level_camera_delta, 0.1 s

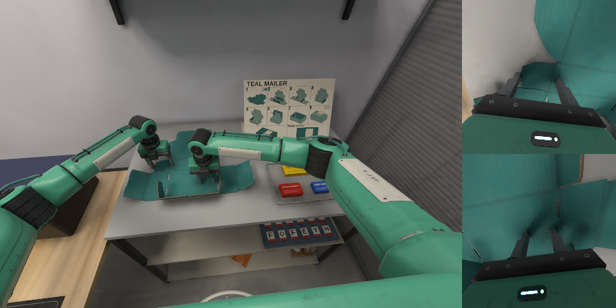R -98 611 446, 0 100 0, 99 0 12, 45. L -301 611 529, 6 100 1, 99 -6 11, 76. Base. Head -6 46. Camera 626, 0 72 70, 100 0 0

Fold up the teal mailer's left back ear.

R500517500499500502499 L506500502500500498499 B500500500 E501500
